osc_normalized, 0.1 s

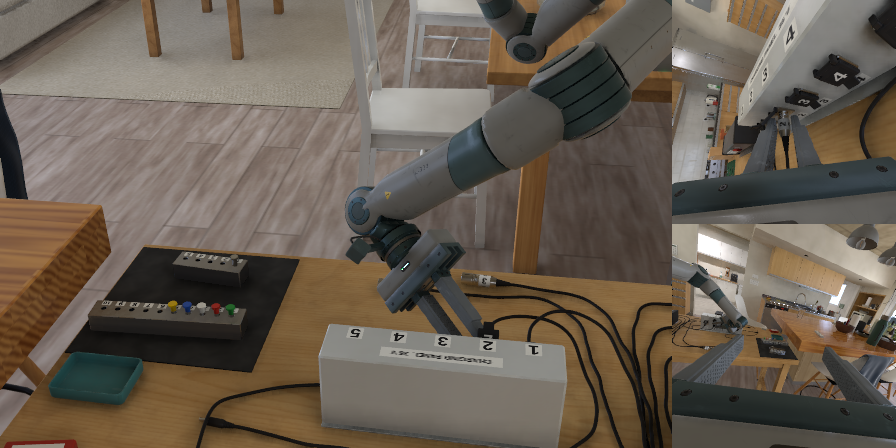R 566 -104 376, 32 95 -7, 94 -31 14, 128. L 369 750 67, -64 64 -43, 58 3 -81, 23. Camera 372 1614 761, 18 -85 -50, -98 -19 -3

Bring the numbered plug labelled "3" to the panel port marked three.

[0.001, 0.002, 0.000, 0.000, 0.000, 0.000, -1.00, 0.004, -0.053, 0.001, 0.000, 0.000, 0.000, 0.63]
